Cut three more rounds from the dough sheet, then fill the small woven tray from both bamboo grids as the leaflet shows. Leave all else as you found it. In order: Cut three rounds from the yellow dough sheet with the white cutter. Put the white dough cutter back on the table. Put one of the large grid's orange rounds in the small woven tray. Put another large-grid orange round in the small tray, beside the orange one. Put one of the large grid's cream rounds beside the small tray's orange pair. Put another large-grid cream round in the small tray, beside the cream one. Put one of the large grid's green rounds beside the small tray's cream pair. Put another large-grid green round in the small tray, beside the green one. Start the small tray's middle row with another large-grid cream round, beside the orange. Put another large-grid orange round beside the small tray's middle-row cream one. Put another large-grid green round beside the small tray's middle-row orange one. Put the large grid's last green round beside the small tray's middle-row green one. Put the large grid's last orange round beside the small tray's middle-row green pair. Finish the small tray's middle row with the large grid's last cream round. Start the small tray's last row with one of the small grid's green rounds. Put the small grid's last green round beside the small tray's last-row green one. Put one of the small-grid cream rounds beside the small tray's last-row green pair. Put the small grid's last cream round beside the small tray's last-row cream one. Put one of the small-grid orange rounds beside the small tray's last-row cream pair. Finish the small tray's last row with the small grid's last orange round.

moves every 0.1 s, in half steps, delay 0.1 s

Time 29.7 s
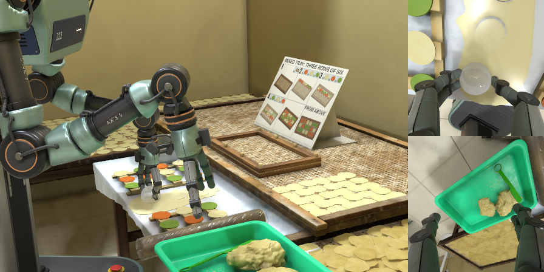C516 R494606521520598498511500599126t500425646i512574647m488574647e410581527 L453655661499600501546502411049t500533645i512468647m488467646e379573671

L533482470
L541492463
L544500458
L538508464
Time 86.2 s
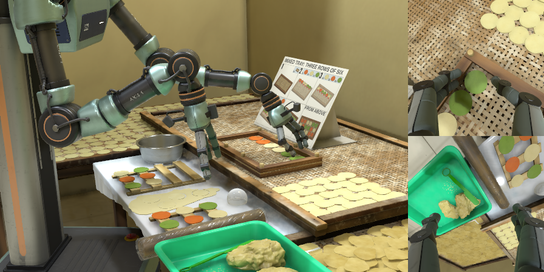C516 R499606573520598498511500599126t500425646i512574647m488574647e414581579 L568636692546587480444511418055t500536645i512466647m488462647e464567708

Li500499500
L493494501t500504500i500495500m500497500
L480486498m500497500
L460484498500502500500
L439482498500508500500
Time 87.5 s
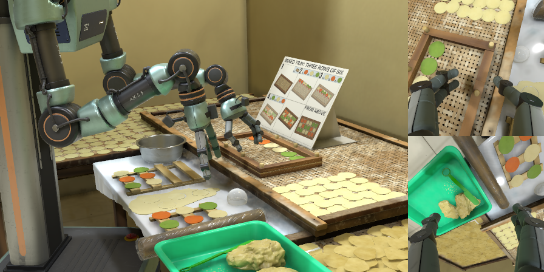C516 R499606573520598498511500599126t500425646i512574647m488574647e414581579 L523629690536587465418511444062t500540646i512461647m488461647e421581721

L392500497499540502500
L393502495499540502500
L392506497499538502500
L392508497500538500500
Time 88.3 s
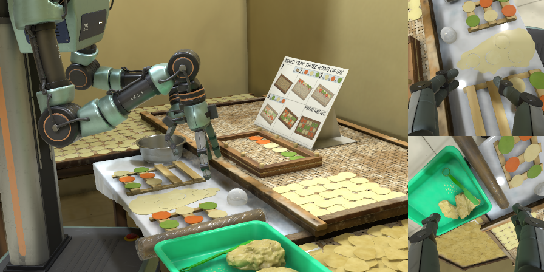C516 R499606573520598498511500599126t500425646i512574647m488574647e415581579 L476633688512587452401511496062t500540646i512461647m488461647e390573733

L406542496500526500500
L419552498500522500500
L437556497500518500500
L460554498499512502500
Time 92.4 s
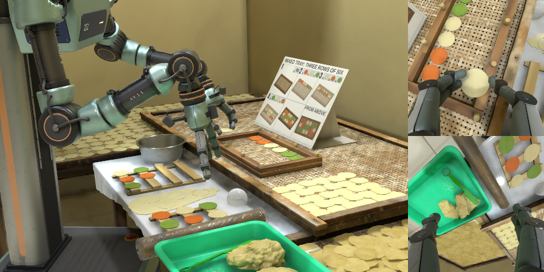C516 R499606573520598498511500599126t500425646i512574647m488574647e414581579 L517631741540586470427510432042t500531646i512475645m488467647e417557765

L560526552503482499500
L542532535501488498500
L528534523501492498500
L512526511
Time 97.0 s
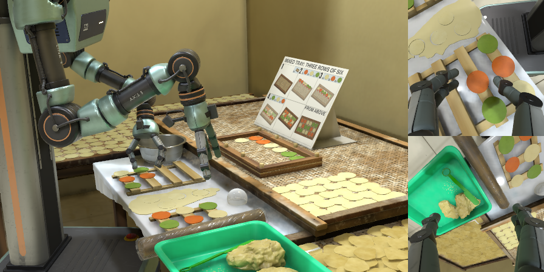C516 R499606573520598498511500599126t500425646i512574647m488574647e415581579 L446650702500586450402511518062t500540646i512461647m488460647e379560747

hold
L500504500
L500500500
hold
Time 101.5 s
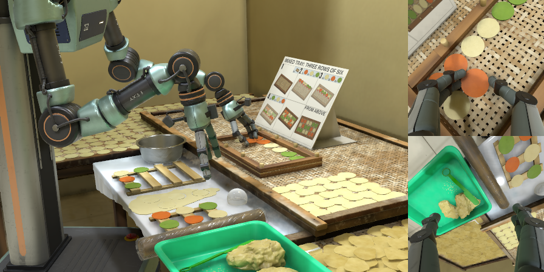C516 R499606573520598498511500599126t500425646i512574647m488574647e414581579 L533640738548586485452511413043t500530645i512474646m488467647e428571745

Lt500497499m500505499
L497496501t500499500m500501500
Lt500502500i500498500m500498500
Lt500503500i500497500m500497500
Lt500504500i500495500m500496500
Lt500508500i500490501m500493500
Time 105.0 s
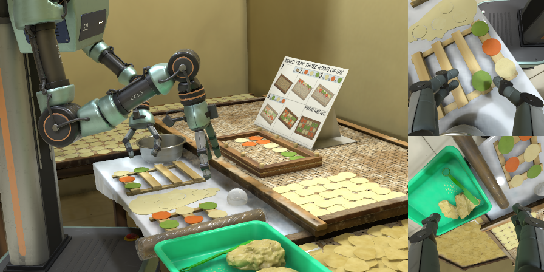C516 R499606573520598498511500599126t500425646i512574647m488574647e415581579 L440646718501586450402511516062t500540645i512461646m488461647e382544765

L497530498
L498516499
L500506500
L500502500502500501500
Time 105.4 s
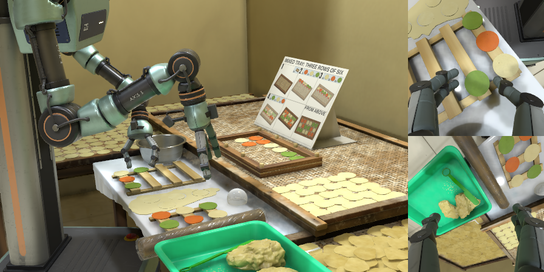C516 R499606573520598498511500599126t500425646i512574647m488574647e415581579 L439652718500586449402511519062t500540645i512461646m488461647e381549761

L500500500
hold
hold
L498510499t500492500i500508500m500508499
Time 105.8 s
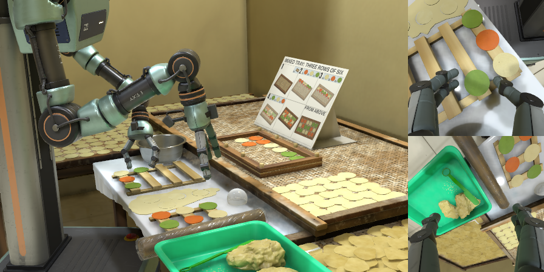C516 R499606573520598498511500599126t500425646i512574647m488574647e415581579 L439652718500587450402511519062t500540645i512461646m488461647e381549761

L498522499t500498500i500502500m500502499
L500518500t500494500i500504500m500504500
L500506500t500495500i500505500m500505500
Lt500495500m500505500
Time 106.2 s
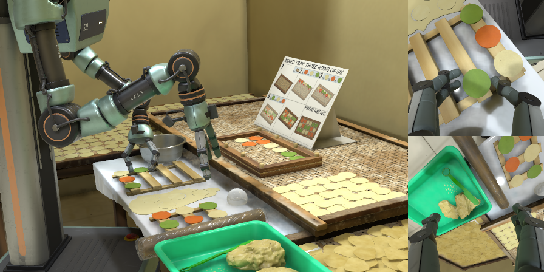C516 R499606573520598498511500599126t500425646i512574647m488574647e415581579 L439656718500587450402511519051t500534645i512466647m488466647e381552758

Lt500495500i500505500m500505500
Lt500499500i500501500m500501500
L500496500t500495499i500502499m500504499
L500486500t500494499i500503499m500506499
L500472500
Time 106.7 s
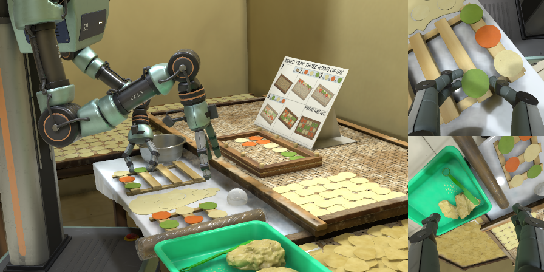C516 R499606573520598498511500599126t500425646i512574647m488574647e415581579 L439655718500587450402511519046t500532645i512470646m488467647e381551759

L504452500500496500500t500494499i500503500m500507499
L513436501500490500500t500494499m500508499
L533430502500484500500i500502500
L554432503498480499500t500494499m500509499
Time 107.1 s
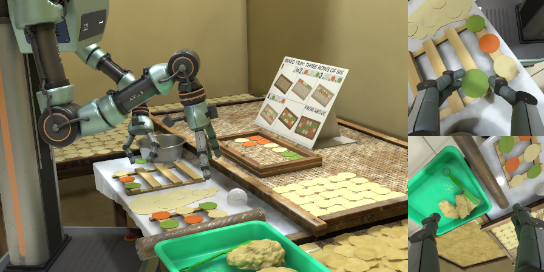C516 R499606573520598498511500599126t500425646i512574647m488574647e415581579 L442644718502587450402510514043t500531645i512473646m488467647e386540770

L576442504498476499500
L588458503500472500500
L596468505501470498500
L600474506501468498500
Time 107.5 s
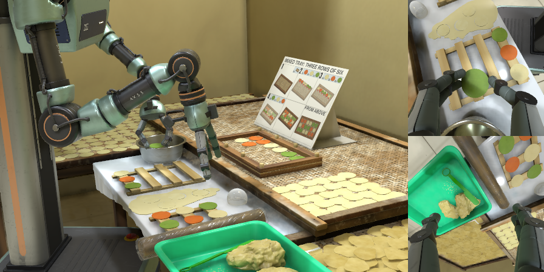C516 R499606573520598498511500599126t500425646i512574647m488574647e415581579 L459633719511587451401510495043t500530645i512474646m488467647e398535777

L602484507500466500500
L603490505498464499500
L602492507501464498500
L600494506501464498500
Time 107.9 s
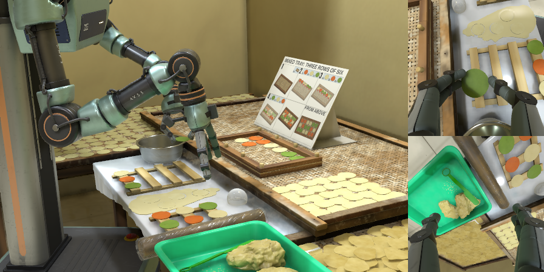C516 R499606573520598498511500599126t500425646i512574647m488574647e415581579 L481631721523586455405510471043t500530645i512474646m488467647e402547771

L603498505501464498500
L603502505501464498500
L603504505501466498500
L600506506500468500500
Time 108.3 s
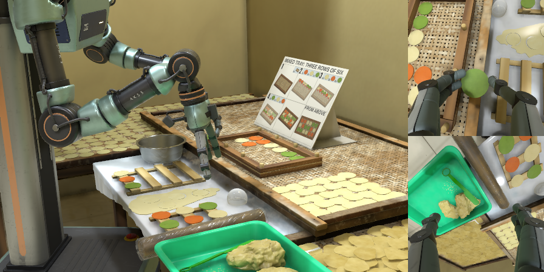C516 R499606573520598498511500599126t500425646i512574647m488574647e415581579 L504631722534586463416511447043t500530645i512474646m488467647e410562759

L600508506500470500500
L597510506503474499500
L590514507503478499500
L582518505501480498500
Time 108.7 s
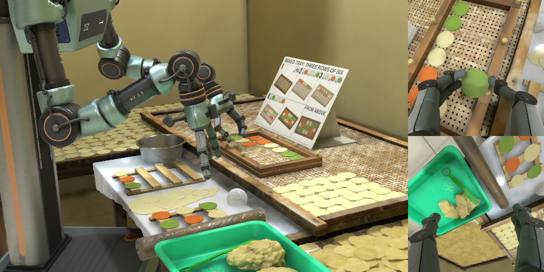C516 R499606573520598498511500599126t500425646i512574647m488574647e415581579 L526633724541587471429510430043t500530645i512474646m488467647e425572746

L563522503501486498500
L545522502
L524520502
L509516500500498500500
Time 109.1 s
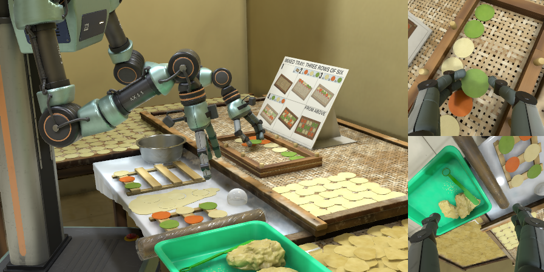C516 R499606573520598498511500599126t500425646i512574647m488574647e414581579 L538638725543586474435510425043t500530645i512474646m488467647e435573738

L500508500
hold
L498500499501500498500
hold
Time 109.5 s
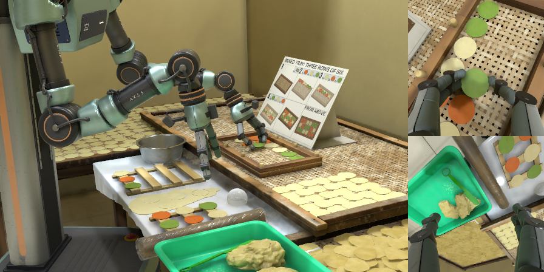C516 R499606573520598498511500599126t500425646i512574647m488574647e414581579 L539640725543587475435510425043t500530645i512474646m488467647e435574738

hold
hold
L497496501t500497499m500505499
Lt500499500m500501500
L500496500t500502500i500498500m500498500
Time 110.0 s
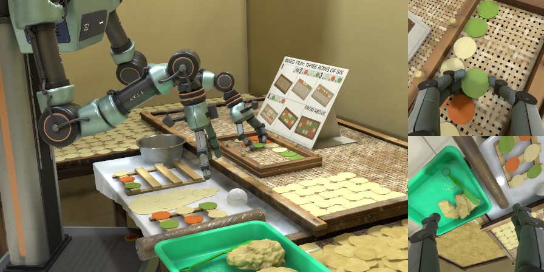C516 R499606573520598498511500599126t500425646i512574647m488574647e414581579 L539640725544586475435511425043t500531645i512474646m488467647e435574738

Lt500503500i500497500m500497500
Lt500504500i500495500m500496500
Lt500508500i500489500m500493500
Lm500496500
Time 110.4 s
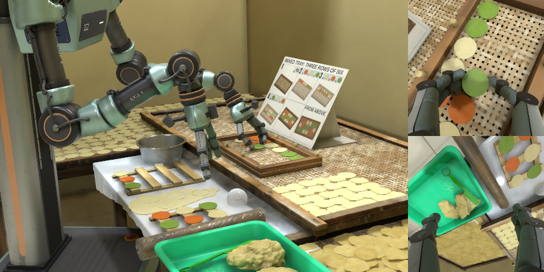C516 R499606573520598498511500599126t500425646i512574647m488574647e414581579 L539640725544586475435511425050t500534645i512471646m488463647e435574738

Li500492501m500499500
hold
hold
L496490500i500499500
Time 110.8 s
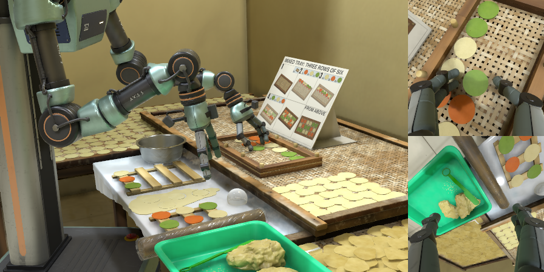C516 R499606573520598498511500599126t500425646i512574647m488574647e414581579 L539640725544586475435511425062t500540645i512461647m488461647e435574738

L494478499
L483470493500502500500
L463466484500506500500
L438470472500512500500
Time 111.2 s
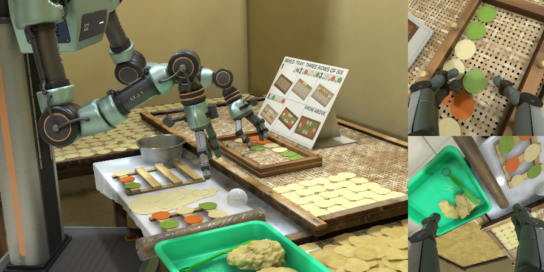C516 R499606573520598498511500599126t500425646i512574647m488574647e414581579 L536636724543586475434511425062t500540645i512461647m488461647e431573741

L417474465500516500500
L406482459500520500500
L399490455500526500500
L399496455499528502500
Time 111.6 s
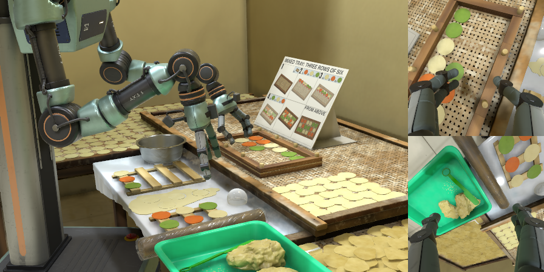C516 R499606573520598498511500599126t500425646i512574647m488574647e414581579 L518631716540587470425511434062t500540645i512461647m488461647e415572746

L400498458499528502500
L400500458500530500500
L399502455498532499500
L403504457497532501500
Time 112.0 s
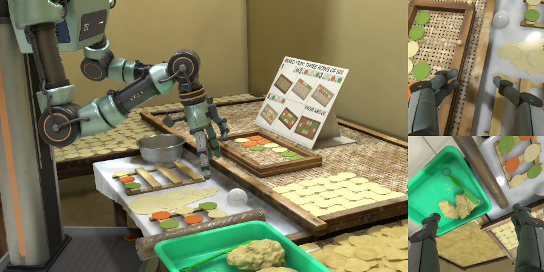C516 R499606573520598498511500599126t500425646i512574647m488574647e415581579 L497631706533587462413512452062t500540645i512461647m488461647e400568748

L401508456499534502500
L399510455500534500500
L401510456500532500500
L400514458499532502500
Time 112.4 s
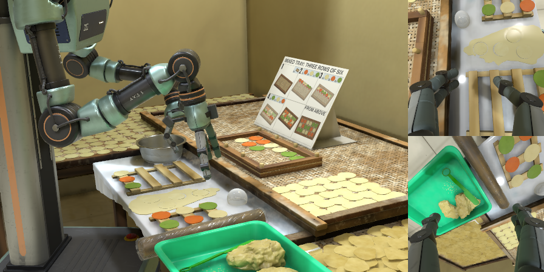C516 R499606573520598498511500599126t500425646i512574647m488574647e415581579 L475633697522587455404512474062t500540645i512461647m488461647e386565744

L404516458499530502500
L401520456499528502500
L404524458500526500500
L408532460500524500500
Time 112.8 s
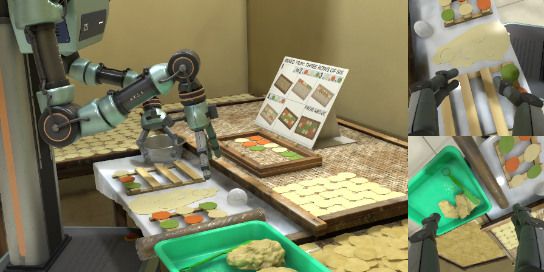C516 R499606573520598498511500599126t500425646i512574647m488574647e415581579 L454637687512587451401511495062t500540645i512461647m488461647e372563731

L419538464500520500500
L439544473500514500500
L460548485499510502500
L479542493
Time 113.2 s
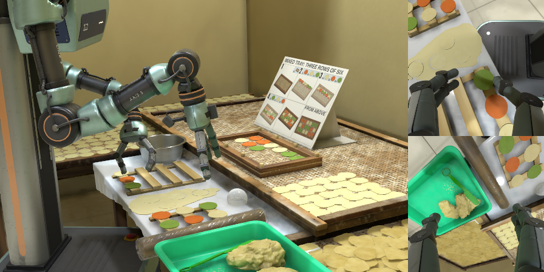C516 R499606573520598498511500599126t500425646i512574647m488574647e415581579 L438646680505587450401511509062t500540645i512461647m488461647e365561719

L492528498500502500500
L500516500
L500508500
L500502500
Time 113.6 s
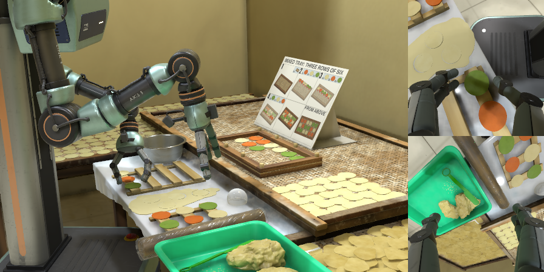C516 R499606573520598498511500599126t500425646i512574647m488574647e415581579 L437652680504587450401511511062t500540645i512461647m488461647e366562718

hold
hold
L500512500t500492500i500508500m500509500
L499522502t500498500i500502500m500502500
L499518502t500494499i500504499m500504499
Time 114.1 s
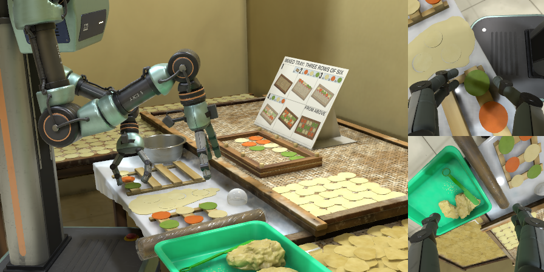C516 R499606573520598498511500599126t500425646i512574647m488574647e415581579 L437654680504587450401511510056t500537645i512464647m488464647e367563718

L500506500t500495500i500505500m500506499
Lm500505500
Lt500496500i500505500m500505500
Lt500499500i500501500m500501500
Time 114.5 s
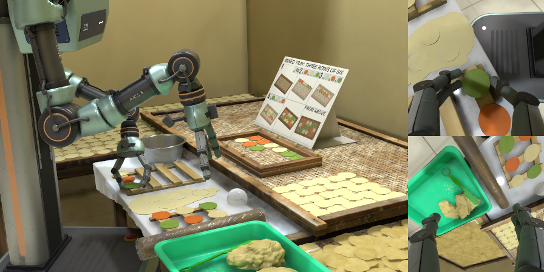C516 R499606573520598498511500599126t500425646i512574647m488574647e415581579 L437656680504587450401511510048t500533646i512468647m488467647e367563718

L500498500t500496499i500502499m500504499
L500486500t500493499i500503500m500506499
L500470500500498500500
L505452503500496500500t500493499i500503500m500507499
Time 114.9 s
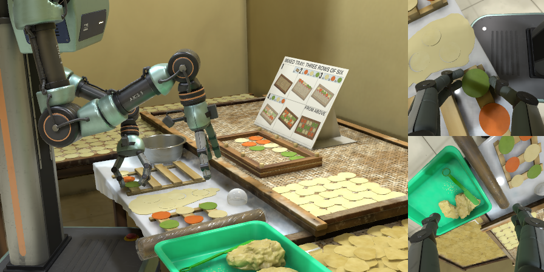C516 R499606573520598498511500599126t500425646i512574647m488574647e415581579 L437653680505587450401511510045t500531645i512472646m488467647e366562718

L513438505500492500500i500503500m500508499
L534432510500486500500m500509499
L555436517500482500500
L577444522500478500500
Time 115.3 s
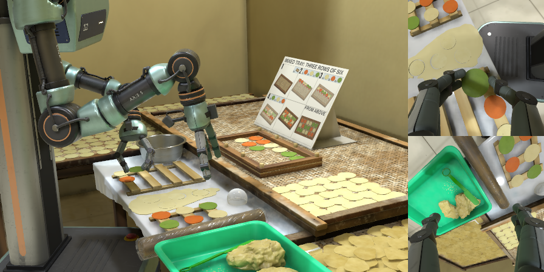C516 R499606573520598498511500599126t500425646i512574647m488574647e415581579 L444639682509587451401511500043t500531645i512474646m488467647e366560724

L587458526500476500500
L595470528498472499500
L596478529498470499500
L598484530500468500500
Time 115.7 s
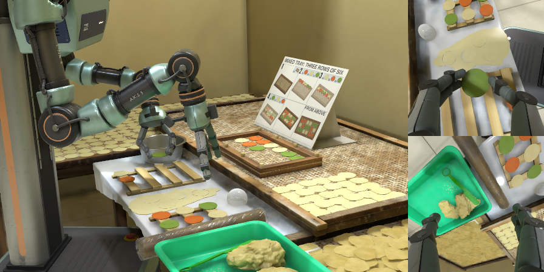C516 R499606573520598498511500599126t500425646i512574647m488574647e415581579 L464632688519586453402511481043t500531645i512474646m488467647e378566735

L598488530500468500500
L595492528500468500500
L598494530501466498500
L598496530501466498500
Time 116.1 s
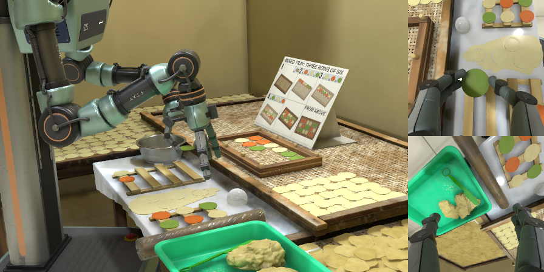C516 R499606573520598498511500599126t500425646i512574647m488574647e415581579 L486630695529587459410510457043t500531645i512474646m488467647e392571738

L596498529501468498500
L599500528501468498500
L597502527500468500500
L596504529500468500500
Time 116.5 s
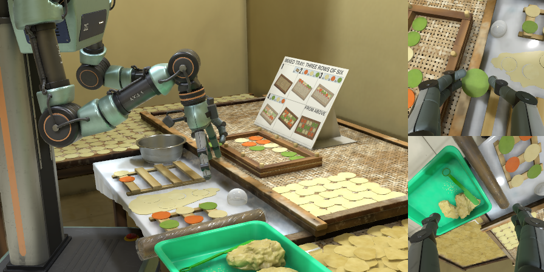C516 R499606573520598498511500599126t500425646i512574647m488574647e415581579 L507631701538587467423510437043t500531645i512474646m488467647e407576735

L599506528501470498500
L596508529503474499500
L596510529503476499500
L587514526501480498500
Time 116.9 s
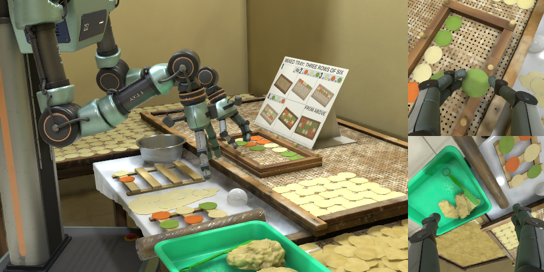C516 R499606573520598498511500599126t500425646i512574647m488574647e414581579 L529633707543587476437510423043t500531645i512474646m488467647e424578730

L579516523501482498500
L561520518500488500500
L546522512500494500500
L526520507501496498500
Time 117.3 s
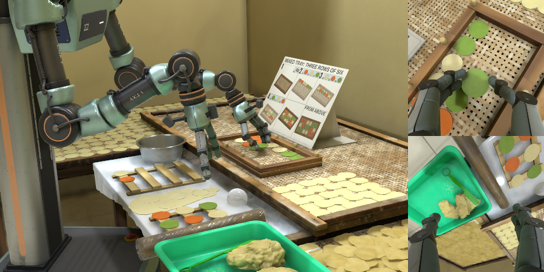C516 R499606573520598498511500599126t500425646i512574647m488574647e414581579 L543638711545587480444510418043t500531645i512474646m488467647e438577726

L509514505
L499508502
hold
L498500499
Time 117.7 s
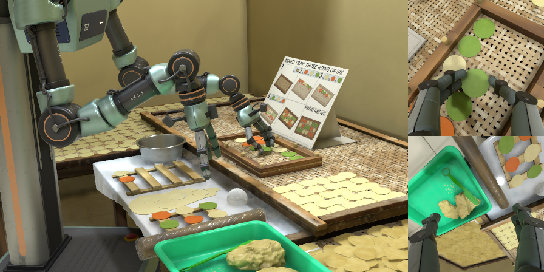C516 R499606573520598498511500599126t500425646i512574647m488574647e414581579 L544640712546587481445511417043t500531645i512474646m488467647e439577725

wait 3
Lt500497499m500505499
L500496500t500501500m500501500
Lt500502500i500498500m500498500
Lt500503500i500497500m500497500
Lt500503500i500495500m500496500
